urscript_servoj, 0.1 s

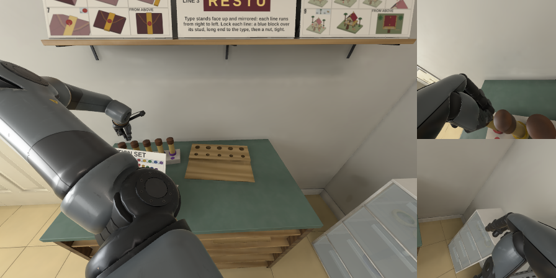R joints 74 83 -41 124 81 -89 59, 543 -207 431, 0 0 -100, 100 0 0, 96, tips 17 -13 122, 29 106 123, 6 107 125, -18 107 121. L joints 55 137 -110 80 -82 37 -118, 137 811 186, 1 1 -100, 18 -98 -1, 0, tips 16 -44 122, 24 -51 124, 6 -47 123, -13 -42 57. Torso joints 665. Base. Head 52 37. Camera 103 66 635, 49 63 -60, 79 -62 0
servoj([1.2929, 1.4400, -0.7130, 2.1607, 1.4169, -1.5502, 1.0312]) # right
rq_move(0) # right
set_thumb([0.017, -0.013, 0.122]) # right
set_index([0.029, 0.106, 0.123]) # right
set_middle([0.006, 0.107, 0.125]) # right
set_ring([-0.018, 0.107, 0.121]) # right
servoj([0.9643, 2.3918, -1.9200, 1.3890, -1.4348, 0.6375, -2.0551]) # left
rq_move(255) # left
set_thumb([0.016, -0.044, 0.122]) # left
set_index([0.024, -0.051, 0.124]) # left
set_middle([0.006, -0.047, 0.123]) # left
set_ring([-0.013, -0.042, 0.057]) # left
set_torso([0.665])
set_base([0.000, 0.000, 0.0000])
set_head([0.9076, 0.6475])

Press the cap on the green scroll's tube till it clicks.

servoj([1.2925, 1.4405, -0.7125, 2.1636, 1.4172, -1.5502, 1.0335]) # right
servoj([0.9518, 2.3562, -1.9113, 1.4073, -1.4802, 0.6338, -1.9755]) # left
set_thumb([0.021, -0.074, 0.106]) # left
set_index([0.023, -0.034, 0.116]) # left
set_middle([0.006, -0.035, 0.115]) # left
set_ring([-0.013, -0.043, 0.057]) # left
set_base([0.000, 0.000, -0.0006])
